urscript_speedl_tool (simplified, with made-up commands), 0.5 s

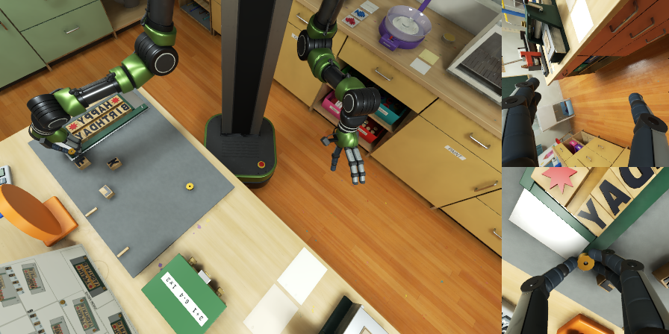R -563 833 411, 3 100 0, 100 -3 7, 18, tips 0 -19 146, 12 13 147, -12 18 147. L 381 693 305, 15 62 -77, -11 78 61, 126, tips 0 75 145, 12 -74 147, -12 -74 147. Base. Camera 869, 10 91 41, 99 -10 0

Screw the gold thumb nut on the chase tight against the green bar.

right: speedl(in_tool([0.001, 0.000, 0.001, -0.01, -0.05, 1.95]), a=5)
right: rq_move(255)
right: set_thumb([0.000, 0.013, -0.006])
right: set_index([0.000, -0.009, -0.003])
right: set_middle([0.000, -0.010, -0.005])
left: speedl(in_tool([0.000, 0.000, 0.000, 0.00, 0.00, 0.00]), a=5)
left: rq_move(0)
left: set_thumb([0.000, 0.000, 0.000])
left: set_index([0.000, 0.000, 0.000])
left: set_middle([0.000, 0.000, 0.000])
set_base([0.000, 0.000, 0.000])
